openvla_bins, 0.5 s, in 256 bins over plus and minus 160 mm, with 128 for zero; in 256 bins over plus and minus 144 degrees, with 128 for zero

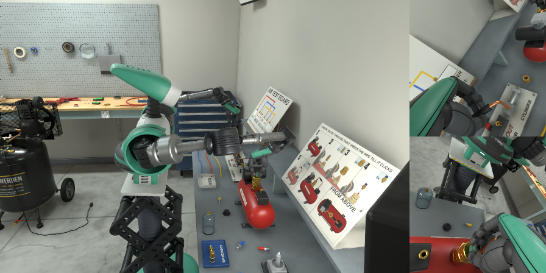R 238 165 1189, -1 93 36, -90 -17 40, 11, tips 15 33 125, 24 58 126, 7 61 126, -10 40 66, -22 39 59. L 169 -67 1569, 1 93 37, -89 -16 42, 8, tips 16 -34 124, 23 -58 125, 6 -58 125, -10 -43 56, -22 -42 51. Base. Camera 818, 0 -93 -37

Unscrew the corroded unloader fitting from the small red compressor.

128 128 128 129 86 111 0 129 142 125 127 127 127 127 122 126 128 128 125 129 128 126 128 128 128 128 128 128 0 128 128 128 128 128 128 128 128 128 128 128 128 128 128 128 128 128 128
